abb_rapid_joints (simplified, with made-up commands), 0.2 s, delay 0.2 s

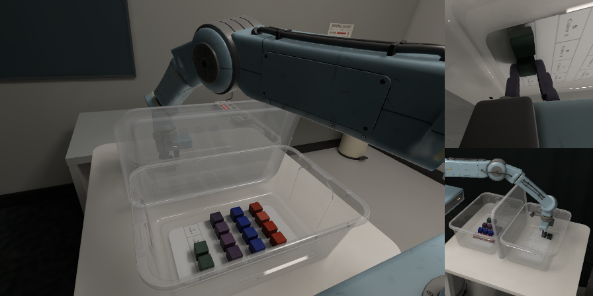R joints -21 81 -10 46 -4 62 -5, 717 199 33, 0 0 -100, -1 -100 0, 25. Torso joints 595. Base. Camera 100 298 441, 79 -37 -49, -39 -92 6
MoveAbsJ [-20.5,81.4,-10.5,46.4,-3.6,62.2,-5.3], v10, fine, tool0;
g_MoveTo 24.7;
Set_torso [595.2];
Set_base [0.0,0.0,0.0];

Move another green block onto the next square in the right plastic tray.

MoveAbsJ [-20.4,81.9,-10.5,45.4,-3.9,63.4,-5.7], v20, fine, tool0;
g_MoveTo 35.9;
